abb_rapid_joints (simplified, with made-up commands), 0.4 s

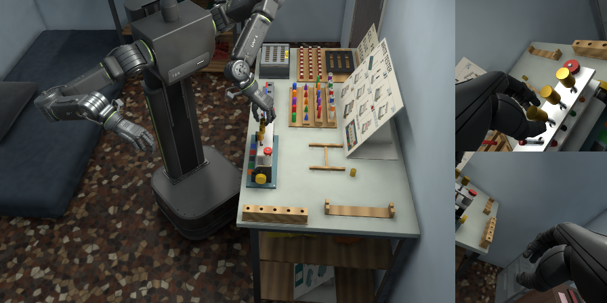R joints 140 105 -118 123 94 -56 -3, 440 -367 291, 31 14 -94, 85 40 34, 21, tips 13 22 105, 20 56 105, 6 57 105, -8 34 55, -18 32 50. L joints 128 10 -127 106 85 -68 116, 519 35 215, 0 -1 -100, -91 -42 0, 21, tips 13 -22 105, 21 -55 106, 5 -56 106, -8 -35 48, -18 -35 44. Torso joints 700. Base. Camera 1329 -662 1190, -57 38 -72, 61 79 -7
T_ROB_R: MoveAbsJ [139.6,104.6,-118.5,123.3,94.4,-56.0,-3.3], v10, fine, tool0;
T_ROB_R: g_MoveTo 21.4;
T_ROB_R: Set_thumb [12.6,22.4,104.9];
T_ROB_R: Set_index [19.5,56.1,105.4];
T_ROB_R: Set_middle [5.5,56.7,105.4];
T_ROB_R: Set_ring [-8.1,33.9,55.4];
T_ROB_R: Set_little [-17.5,32.5,49.7];
T_ROB_L: MoveAbsJ [128.0,10.3,-127.3,105.6,84.5,-68.2,116.4], v10, fine, tool0;
T_ROB_L: g_MoveTo 21.5;
T_ROB_L: Set_thumb [12.5,-21.7,105.2];
T_ROB_L: Set_index [20.7,-55.3,106.1];
T_ROB_L: Set_middle [5.0,-56.2,105.5];
T_ROB_L: Set_ring [-8.0,-35.5,48.2];
T_ROB_L: Set_little [-18.2,-34.6,43.5];
Set_torso [700.0];
Set_base [0.0,0.0,0.0];

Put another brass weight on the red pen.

T_ROB_R: g_MoveTo 21.5;
T_ROB_R: Set_thumb [12.6,22.5,104.9];
T_ROB_R: Set_index [19.4,56.2,105.8];
T_ROB_R: Set_middle [5.5,57.4,105.3];
T_ROB_R: Set_ring [-8.1,33.9,55.7];
T_ROB_R: Set_little [-18.2,32.5,49.0];
T_ROB_L: MoveAbsJ [128.3,10.4,-127.0,105.4,84.9,-68.5,116.0], v10, fine, tool0;
T_ROB_L: g_MoveTo 31.4;
T_ROB_L: Set_thumb [12.6,-16.8,104.2];
T_ROB_L: Set_index [19.6,-61.2,105.4];
T_ROB_L: Set_middle [5.0,-61.5,104.6];
T_ROB_L: Set_ring [-8.0,-34.5,53.2];
T_ROB_L: Set_little [-17.3,-32.7,48.7];
Set_base [0.1,0.0,0.0];
